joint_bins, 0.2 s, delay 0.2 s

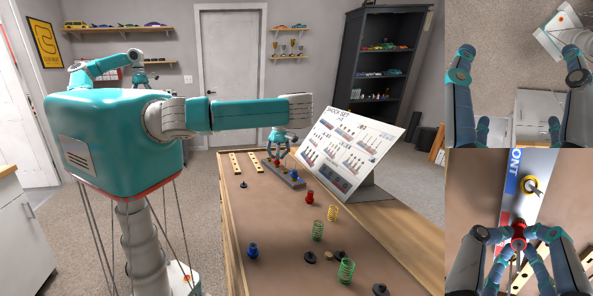R joints 68 74 -72 92 -88 80 102, 481 -409 941, -1 0 -100, -33 94 0, 20, tips 0 -18 123, 17 0 122, 0 16 122, -16 0 122. L joints 96 86 -65 114 -63 103 -37, 368 328 1179, -1 0 -100, 0 -100 0, 126, tips 0 73 123, 73 0 123, 0 -73 123, -73 0 123. Torso joints 470. Base. Camera -344 -677 1327, 77 52 -37, 55 -83 -4

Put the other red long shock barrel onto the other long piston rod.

137 132 133 129 134 140 128 71 128 128 128 128 128 128 128 128 128 128 128 128 128 128 128 128 128 128 128 255 128 128 128 128 128 128 128 128 128 128 128 128 128 128 128 128
